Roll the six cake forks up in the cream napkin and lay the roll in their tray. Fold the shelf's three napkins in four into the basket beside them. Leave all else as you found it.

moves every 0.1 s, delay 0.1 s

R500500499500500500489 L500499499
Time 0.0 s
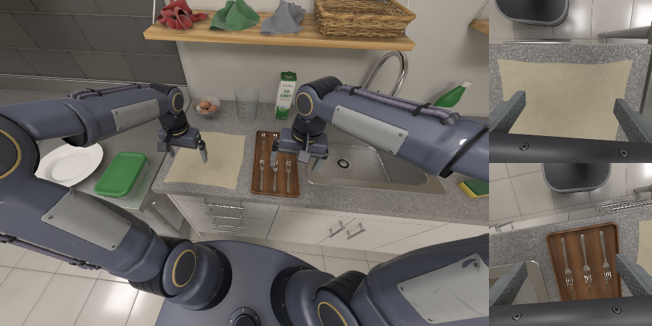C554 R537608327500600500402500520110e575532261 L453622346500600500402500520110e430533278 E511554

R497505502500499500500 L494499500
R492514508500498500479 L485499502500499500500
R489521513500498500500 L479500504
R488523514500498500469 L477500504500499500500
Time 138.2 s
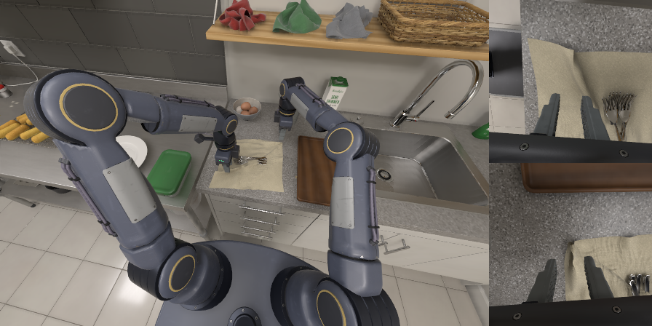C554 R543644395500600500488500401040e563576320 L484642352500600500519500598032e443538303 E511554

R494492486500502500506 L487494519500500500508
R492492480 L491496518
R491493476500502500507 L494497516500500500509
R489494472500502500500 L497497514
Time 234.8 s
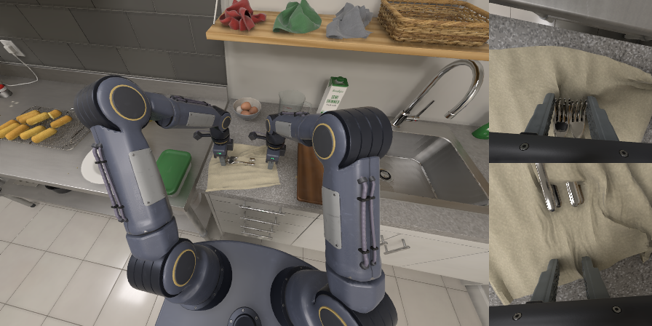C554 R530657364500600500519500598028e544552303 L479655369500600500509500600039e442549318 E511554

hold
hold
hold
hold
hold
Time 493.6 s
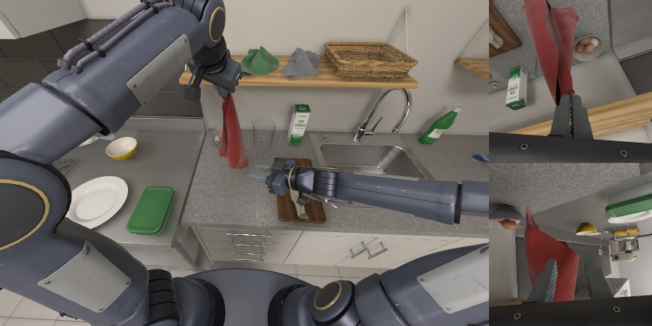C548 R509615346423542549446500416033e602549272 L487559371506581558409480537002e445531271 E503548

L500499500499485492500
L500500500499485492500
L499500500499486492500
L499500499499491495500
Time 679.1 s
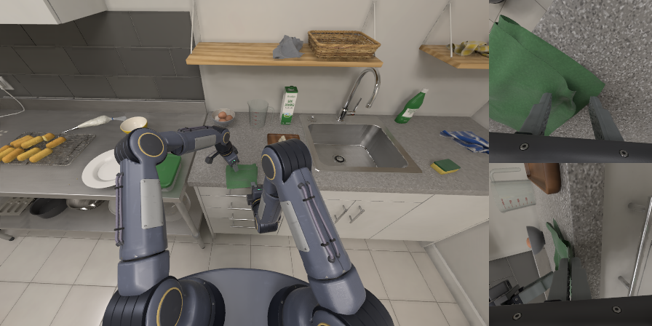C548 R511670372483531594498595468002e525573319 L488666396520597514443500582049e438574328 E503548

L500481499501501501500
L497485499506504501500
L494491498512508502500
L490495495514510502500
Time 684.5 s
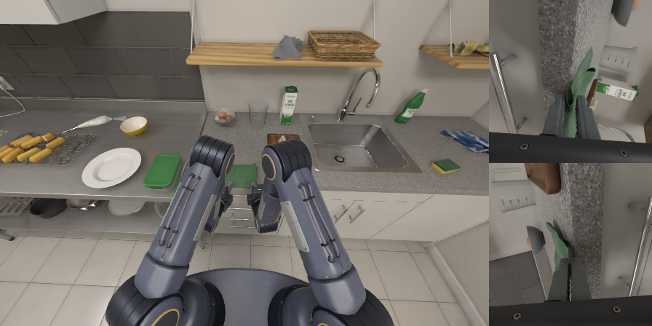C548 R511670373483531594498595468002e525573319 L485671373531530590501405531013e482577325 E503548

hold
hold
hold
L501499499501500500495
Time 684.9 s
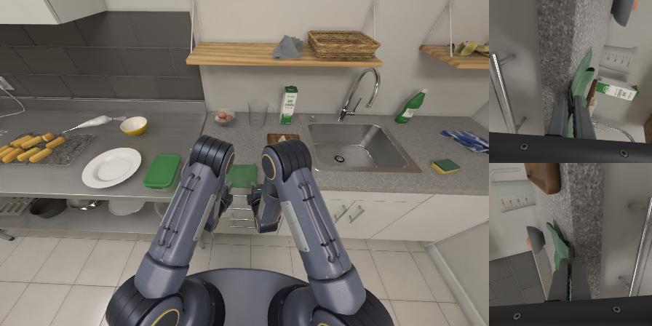C548 R511670373483531594498595468002e525573319 L485671373531530590501405531006e482576325 E503548

hold
L500499499
hold
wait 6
R500492502498500500500 L500491502497500500500
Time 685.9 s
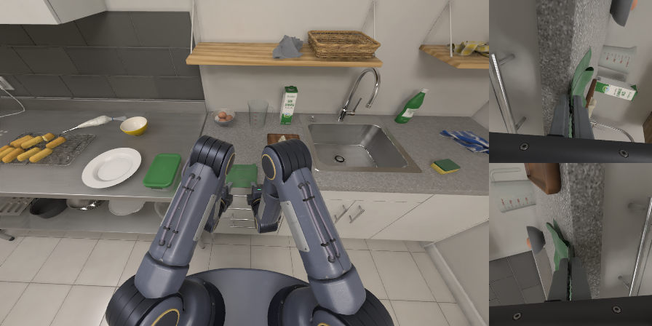C548 R511670373483531594498595468002e525573319 L485670373531529591501405530003e482577325 E503548

R501485505495500500500 L500484505494500500500
R501480506494500500500 L500479507493500500500
R501479507493499500500 L501478508492500500500
R501478510492500501500 L501476510492500501500
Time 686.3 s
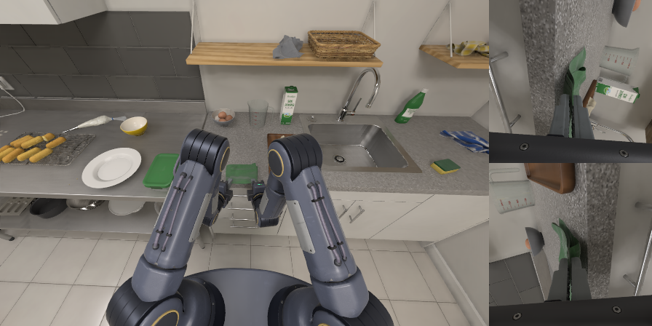C548 R511665375483536592498593463002e528566315 L485665375531535588501407537003e479567321 E503548

R502476512491500501500 L502474512491500501500
R502473514491500500500 L502473515491500501500
R502471516491500500500 L502471516490500501500
R502470516491500500500 L502471515490499501500
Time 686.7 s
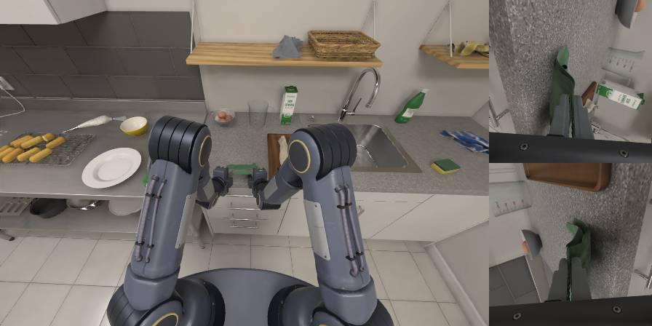C548 R512655380483548586498587451002e536553307 L486655381530546583502412548003e471552310 E503548

R503468515491500500500 L502468514490499500500
R502467510490500500500 L502468510491499500500
R501466505491500501500 L500467506491500501500
R500463501495500501500 L500464502495500501500
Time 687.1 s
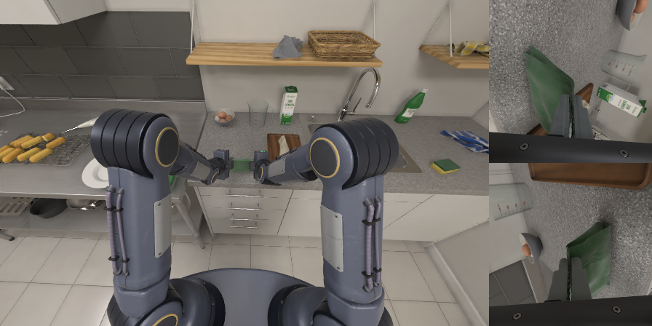C548 R512642386483559579498580440002e540544297 L487642387529558576502420560003e460542300 E503548

R501460500 L500460500
R502459498 L503459497
R503457498 L504456498
R503455498501500500500 L503455498501499500500
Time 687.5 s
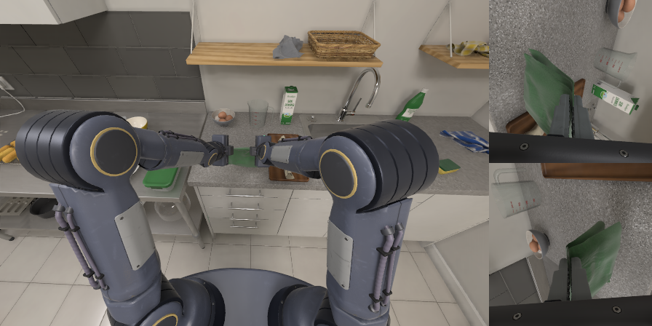C548 R513625387482562576497577436002e539538284 L487625388529561574503423563003e451537290 E503548

R503453499 L504454498
R504453498501500499500 L505453498501500501500
R505452498e492495476 L505452498501500501500
R505452498502501500500e494496479 L504452497
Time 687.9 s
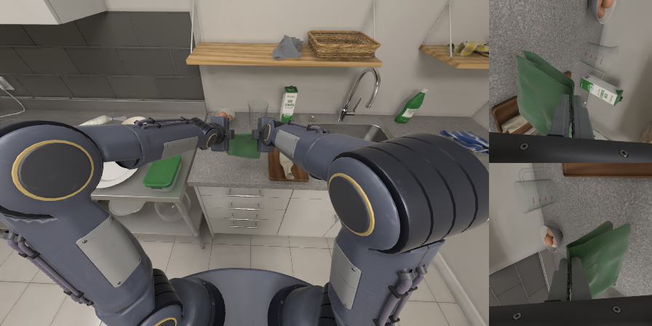C548 R514606387482562577498578437002e536534273 L489606388528561574503422563003e445533280 E503548

R504453497e497497482 L505452497
R504454497501500500500e500497486 L505453497501499500500
R504455497501500500500e501498489 L505455497
R504456497503500500500e502498489 L504456497503500500500
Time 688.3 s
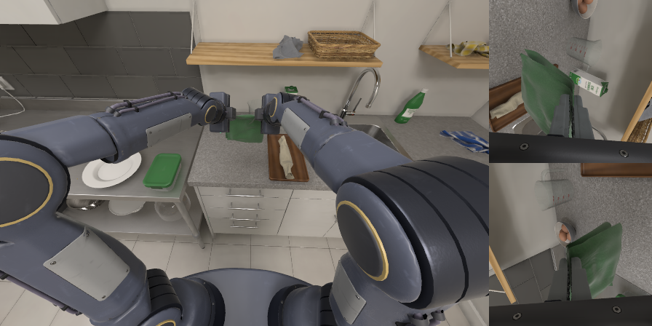C548 R516586386482560578498579438002e535532264 L491586387527560575502421562003e441532274 E503548

R504456496504500500500 L504456496504500500500
R503457495505500500500 L504457494505500500500
R504457494505500500500 L504457493505499500500
R503457492505500500500 L503457492505499500500
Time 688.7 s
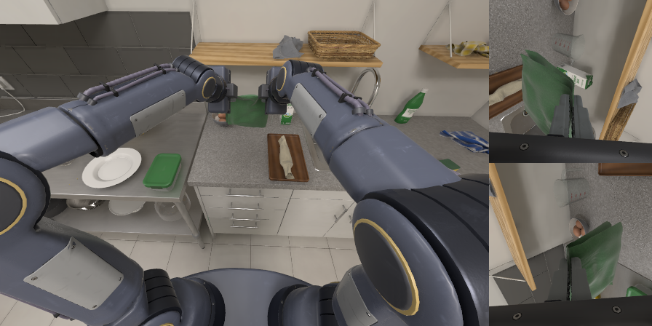C548 R518567385482556581498582442002e537531259 L492567385527556578502418558003e439532270 E503548

R503456491505500499500e502499490 L503456492505500500500
R503457490505500499500e501499491 L503457491505500500500
R503458490505500500500e502499492 L503458490505499500500
R503458489505500500500e503499493 L504458488505499500500
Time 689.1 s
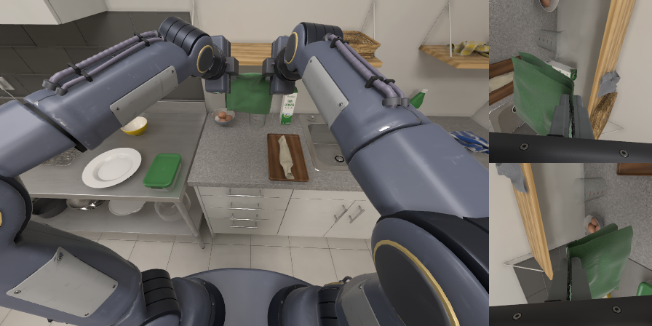C548 R519550382483551584498585448002e538531255 L493549383527551582502415552003e438531268 E503548

R503461489505500500500e503499494 L504461489505500500500
R502476493 L502476493
R501490497 L501490497
hold
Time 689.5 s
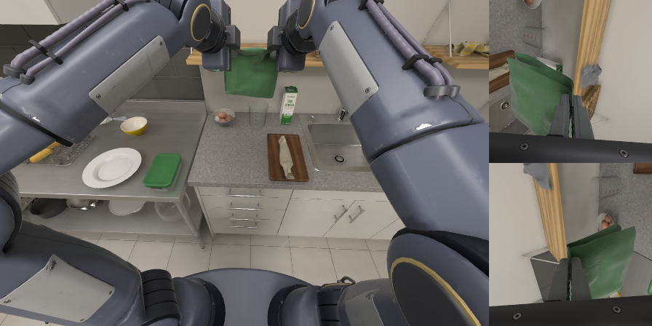C548 R520535378483546587498588453002e539530252 L494534379526546585502412547003e438531267 E503548

R500500499
hold
hold
L500500498
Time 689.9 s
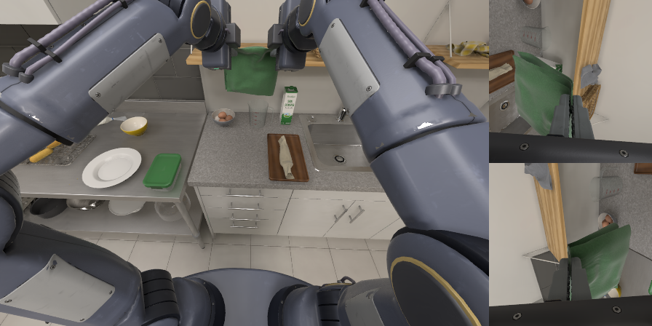C548 R520534378483546587498588453002e540530252 L494534379526546585502412547003e438531267 E503548

R500499498 L500500498
hold
hold
R500500498
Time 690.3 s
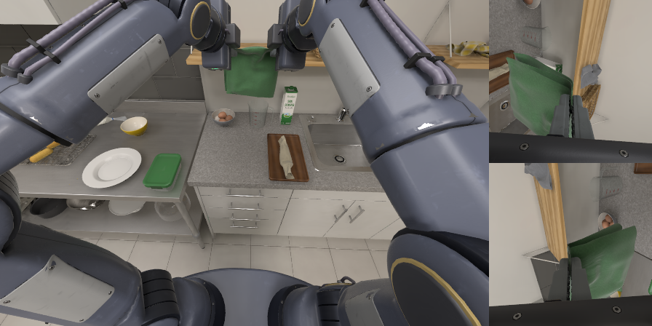C548 R520534378483546587498588453002e540530252 L494534379526546585502412547003e438531267 E503548

hold
hold
hold
hold
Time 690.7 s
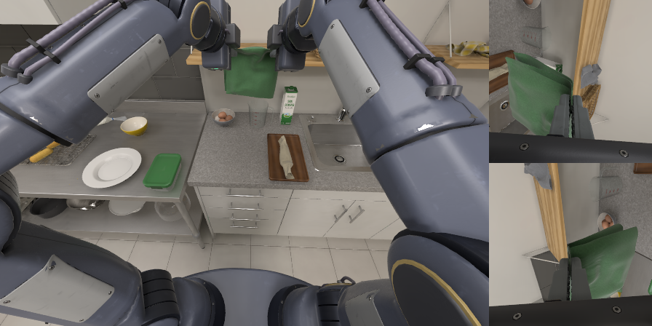C548 R520535378483546587498588453002e540530252 L494534379526546585502412547003e438531267 E503548

hold
hold
B501499500
B504494500
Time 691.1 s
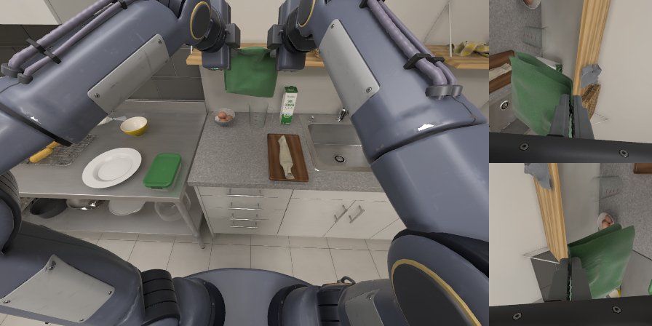C548 R520535378483546587498588453002e540530252 L494534379526546585502412547003e438531267 E503548

B510486500
B517475500
B523466500
B529458499
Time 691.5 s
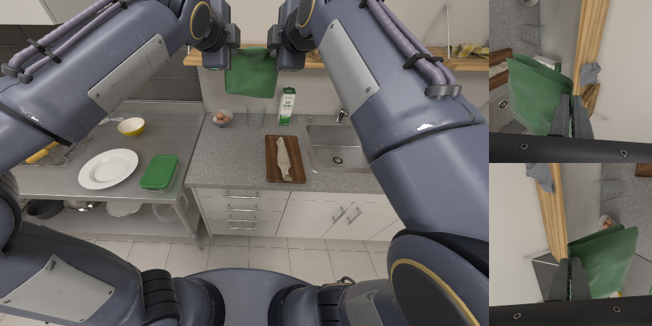C548 R520534378483546587498588453002e541530253 L495534379526545585501412547003e439531267 E503548

B533452499
B535448499
B537446500
B537446500
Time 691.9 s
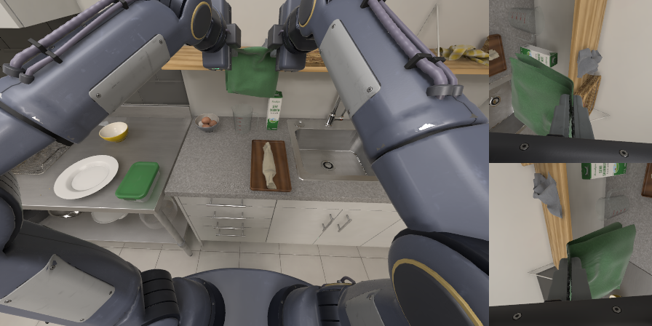C548 R520535378483546587498588453002e540530252 L495534379526546585502412547003e438531267 E503548

B536447499
B534450499
B532455499
B526463500
